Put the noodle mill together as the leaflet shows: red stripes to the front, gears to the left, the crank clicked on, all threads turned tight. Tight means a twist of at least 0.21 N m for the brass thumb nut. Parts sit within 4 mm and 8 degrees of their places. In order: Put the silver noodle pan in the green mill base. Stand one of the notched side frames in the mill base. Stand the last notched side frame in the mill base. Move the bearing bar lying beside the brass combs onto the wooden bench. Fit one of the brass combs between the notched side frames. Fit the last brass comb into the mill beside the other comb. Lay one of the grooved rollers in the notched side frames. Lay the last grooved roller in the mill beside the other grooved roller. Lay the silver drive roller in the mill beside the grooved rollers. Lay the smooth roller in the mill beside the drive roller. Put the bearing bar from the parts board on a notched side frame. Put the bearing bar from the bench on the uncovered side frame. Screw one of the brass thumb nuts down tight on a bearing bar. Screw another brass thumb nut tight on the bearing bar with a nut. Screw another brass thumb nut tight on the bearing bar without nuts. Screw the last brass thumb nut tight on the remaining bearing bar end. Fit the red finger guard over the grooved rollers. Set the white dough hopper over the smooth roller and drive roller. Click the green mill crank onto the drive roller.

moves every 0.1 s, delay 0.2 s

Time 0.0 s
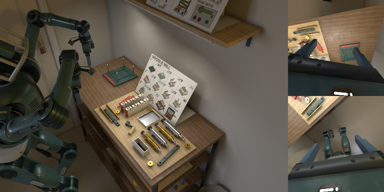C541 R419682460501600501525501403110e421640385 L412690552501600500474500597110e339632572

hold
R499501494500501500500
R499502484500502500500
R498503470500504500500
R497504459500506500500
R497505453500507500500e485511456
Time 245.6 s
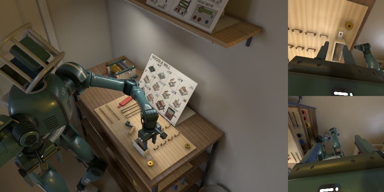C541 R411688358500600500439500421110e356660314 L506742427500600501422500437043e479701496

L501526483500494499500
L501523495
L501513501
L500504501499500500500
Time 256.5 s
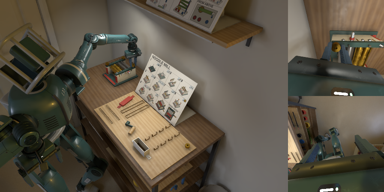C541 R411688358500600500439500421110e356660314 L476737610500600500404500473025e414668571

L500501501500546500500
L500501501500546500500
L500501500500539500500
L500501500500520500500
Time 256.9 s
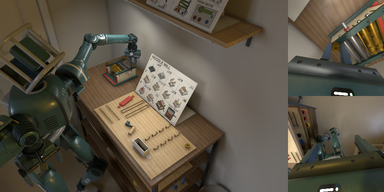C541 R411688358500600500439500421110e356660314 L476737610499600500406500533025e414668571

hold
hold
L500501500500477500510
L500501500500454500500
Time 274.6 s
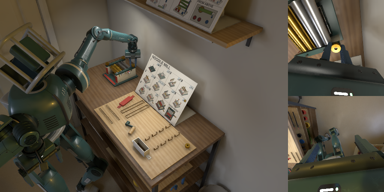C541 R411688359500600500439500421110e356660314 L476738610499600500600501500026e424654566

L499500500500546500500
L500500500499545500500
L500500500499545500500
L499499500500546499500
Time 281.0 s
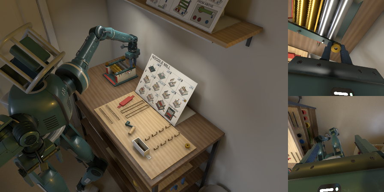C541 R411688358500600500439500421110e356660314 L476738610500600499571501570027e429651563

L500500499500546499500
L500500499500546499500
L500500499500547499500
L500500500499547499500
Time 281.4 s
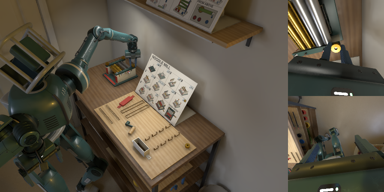C541 R411688359500600500439500421110e356660314 L476738610499600499600501498027e425653565

L500500500499546499500
L499500500500546499500
L499500500500547499500
L500500500499546500500
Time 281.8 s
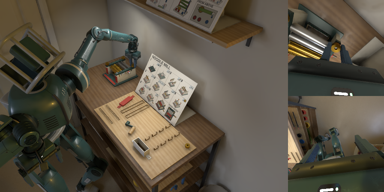C541 R411688358500600500439500421110e356660314 L476738610499600499574500433027e423655566

L500500500499546500500
L500500500499547499500
L499500500499547499500
L500500500500546499500
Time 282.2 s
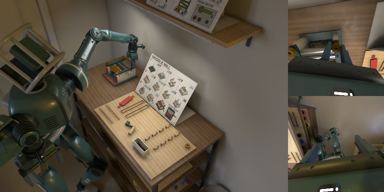C541 R411688358500600500439500421110e356660314 L476739610499600500512500401027e421657567

L500500500500546499500
L500500501500546499500
L500500501500541499500
L500499501500531499500
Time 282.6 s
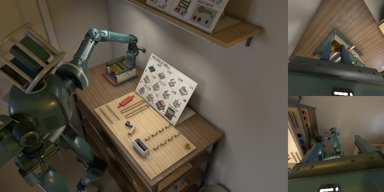C541 R411688358500600500439500421110e356660314 L476739610500600500453500412027e419658568

L500499501500523500500
L500499501500521500500
L500499501500521499500
L500499501500521499500
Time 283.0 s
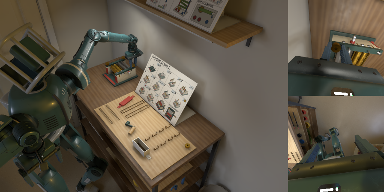C541 R411688358500600500439500421110e356660314 L476739610500600500416500446027e418660569

L500499501500521499500
L500499501500520499500
L500499501500516499500
hold
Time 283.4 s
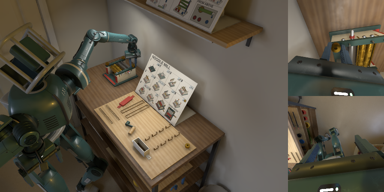C541 R411688358500600500439500421110e356660314 L476739610500600499403500476027e417661569

L501499500500502500500
hold
hold
L500499500501507500500
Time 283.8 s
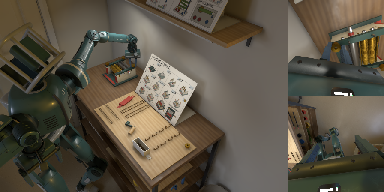C541 R411688359500600500439500421110e356660314 L476739610500600499401500490027e417661569

L500499500501513500500
L501499500500515499500
L501499500500514499500
L501499500500509500500
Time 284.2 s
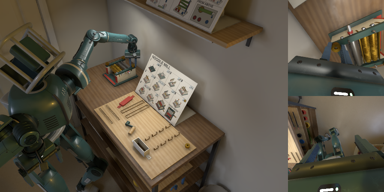C541 R411688359500600500439500421110e356660314 L476739610500600500400500502026e417661569

hold
hold
L500500499500505499500
L500500499500510499500
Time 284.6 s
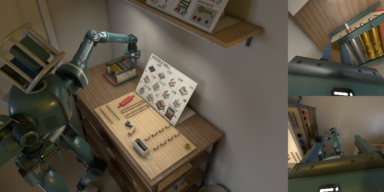C541 R411688359500600500439500421110e356660314 L476739610500600500401500514025e417662569

L500500500500512500500
L501500500500512500500
L501500500500508500500
hold
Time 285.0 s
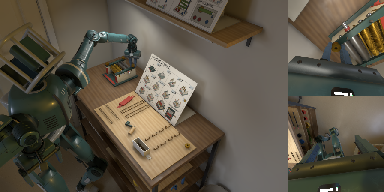C541 R411688359500600500439500421110e356660314 L476739610501600499404501527025e417662570

hold
L500500500500501500518
hold
hold
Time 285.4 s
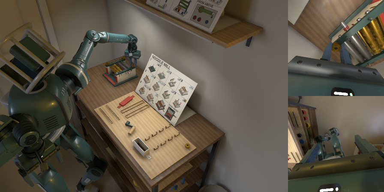C541 R411688358500600500439500421110e356660314 L476739610500600499405501531025e417662570

hold
L500499500
L500497500
L500493500
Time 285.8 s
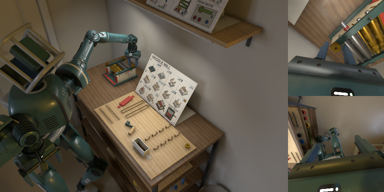C541 R411688358500600500439500421110e356660314 L476739610500600499405501532043e417662570

L500485500
L499479496
L499483481500497500500
L499491464500494500500
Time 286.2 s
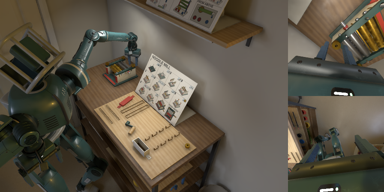C541 R411688359500600500439500421110e356660314 L476732610500600499405501532043e415660569

L499499454500493500500
L498506451500492500500
L501508450499491500500e492491497
L504507450499491500500
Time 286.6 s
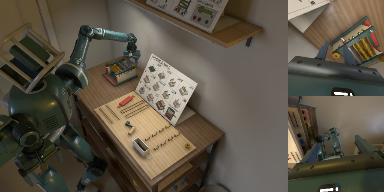C541 R411688358500600500439500421110e356660314 L476731594501600500403500523043e410653568

L507506450500491500500
L510505451500490500500
L514504452499490500500
L518504453499490500500
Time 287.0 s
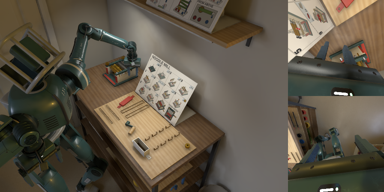C541 R411688358500600500439500421110e356660314 L478734572501600501400501509043e409649566

L522504454500489500500
L523504458500489500500
L518505470499492500500
L511505482499496500500
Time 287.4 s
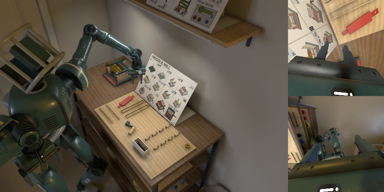C541 R411688358500600500439500421110e356660314 L487735551500600501400501493043e418651566

L506503492500498500500
L502500498
hold
hold
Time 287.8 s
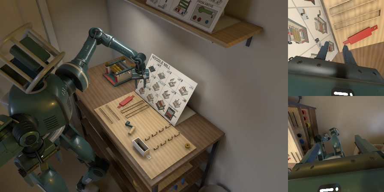C541 R411688359500600500439500421110e356660314 L492737545500600500401500487043e425656566

B500500499
B505498490
B513494473
B521490455
L501500498 B526488444
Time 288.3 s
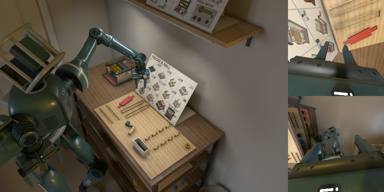C541 R411688358501600500438500421110e355660314 L493737543500600500401500488043e426656565

B528487440
B526488445
B521490456
B513494472
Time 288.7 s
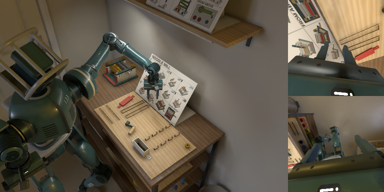C541 R404688343500600500426500432110e342660309 L515737513500600500400500504043e452656546

hold
hold
hold
hold
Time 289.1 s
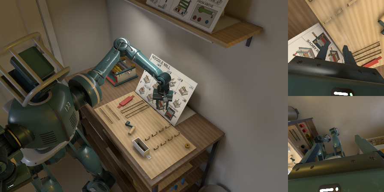C541 R399688335500600500420501439110e334660307 L525737494500600501401500513043e466656533

hold
hold
L505503492500494500500
L512506481500488500500
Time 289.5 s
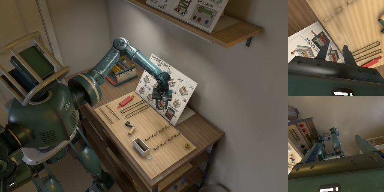C541 R399688336500600500421500439110e334660308 L524737495500600500401500513043e465656533

L520509470500482500500
L524512463500477500500
L526513461500474500500
L527513461500474499500
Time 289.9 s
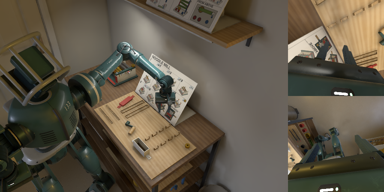C541 R399688336500600500421500439110e334660308 L529739487500600500400500496043e472665531

L527513460500474499500e526564461
L527512458500474499500e525546454
L526512458500474499500
L526513459500474499500
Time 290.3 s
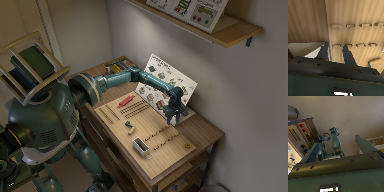C541 R399688336500600500421500439110e334660308 L541745470500600500409500458043e485697519

L527512459500474499500
L526511460500475499500
L520509469500481499500
L514506480500488499500
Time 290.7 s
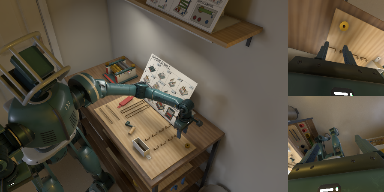C541 R399688336500600500421500439110e334660308 L554751450499600500437499422043e496709492

L508502491500494499500
L503500498
hold
hold
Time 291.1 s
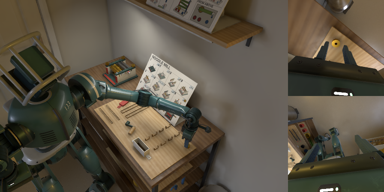C541 R399688336500600500421500439110e334660308 L559754442500600500450500413043e498709485

L500504500500497500500
L500509500500494500500
L500513500500494500500
L499514501
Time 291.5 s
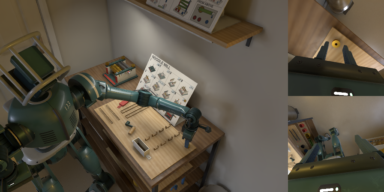C541 R399688336500600500421500439110e334660307 L559755442500600500453500412043e497710485

L499510501500499500500
L500505500
hold
L500501500
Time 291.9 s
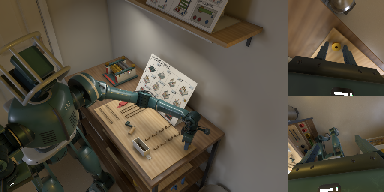C541 R399688336500600500421500439110e334660307 L559759443500600500457500410043e497711485

hold
hold
L500500500500500500460
L500500500500500500460
L500500500500500500460
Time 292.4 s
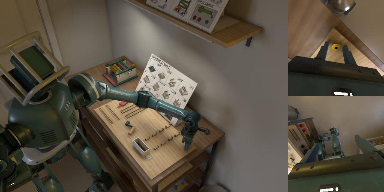C541 R399688336500600500421500439110e334660307 L559760442500600500457500410043e497711485

hold
hold
hold
hold
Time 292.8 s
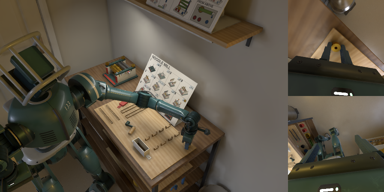C541 R399688336500600500421500439110e334660307 L559760442500600500457500410027e497711485

L500498500
L500494501
L498489503500498500500
L495486506500494500500
L489486513500483500500
L483487520500472500500e491505525
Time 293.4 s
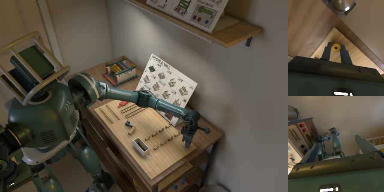C541 R399688336500600500421500439110e334660308 L559758443500600500458500409027e497711486

L480488524500468500500
L479488525500467501500
L478488526500466501500e489491534
L478488526500466501500e488485536
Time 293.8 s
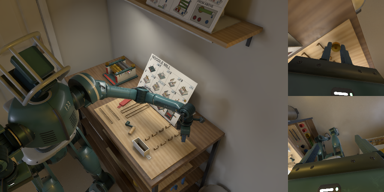C541 R399688336500600500421500439110e334660308 L552752451501600500493500400027e493712496

L478488526500466501500e487484534
L479489524500468501500e487477533
L484491519500475501500e489476527
L489494513500484501500
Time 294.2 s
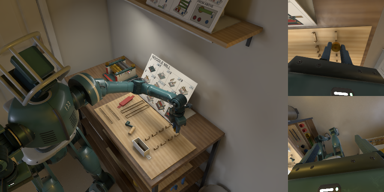C541 R399688336500600500421500439110e334660307 L542746462501600500544500410027e487707511

L495498506500492501500
L499499502
hold
hold
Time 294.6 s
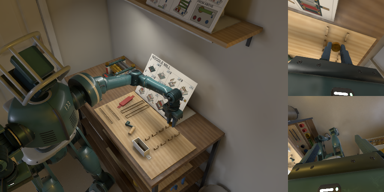C541 R399688336500600500421500439110e334660307 L537744468500600501566500425027e484699520

B499500501
B496501508
B491502521
B485503535
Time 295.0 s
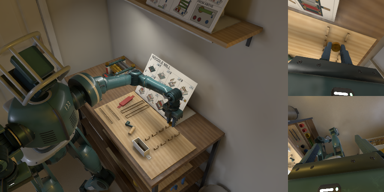C541 R399688336500600500421500439110e334660308 L537744469500600501567501425027e484699520

B479504548
B474504558
B471504566
B469505570
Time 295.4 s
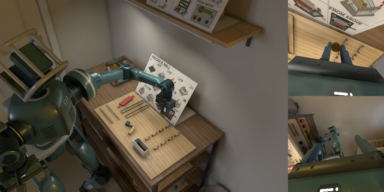C541 R406688346500600500431500428110e346660308 L524744497500600500577501436027e463699540

B469505571
B470505569
B472504564
L500500499 B475504556
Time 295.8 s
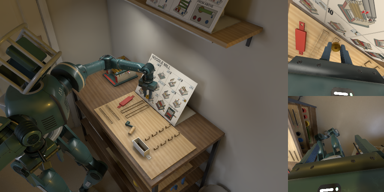C541 R413688361500600500445500416110e360660312 L500744532500600500587500451027e437699560

B480503545
B486503532
B493501518
hold
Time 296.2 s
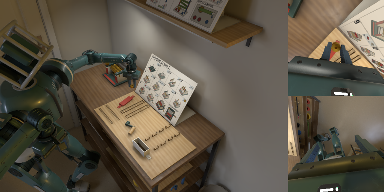C541 R417688374500600500460500409110e373660317 L475744556500600500594500466027e406699575

hold
hold
hold
hold
